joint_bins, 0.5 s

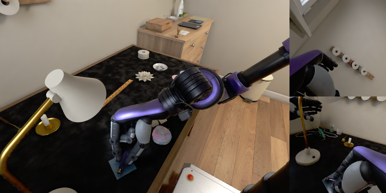R joints 34 4 -64 117 7 -84 72, 530 222 36, -7 46 -88, 98 18 1, 0, tips 25 63 217, 28 96 220, 11 79 110, -17 75 98, -38 73 89. L joints 10 20 31 101 101 -56 1, 756 537 257, 45 -89 -9, -83 -38 -41, 168, tips 26 18 216, 37 -182 218, 7 -183 219, -22 -184 213, -49 -181 180. Torso joints 407. Camera 340 431 542, 39 -67 -64, -84 -54 5

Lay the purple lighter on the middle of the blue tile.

132 126 131 135 132 118 128 36 129 111 128 126 147 128 128 126 135 128 126 134 129 125 134 128 128 128 128 128 128 128 255 128 128 128 128 128 128 128 128 128 128 128 128 128 128 128 128
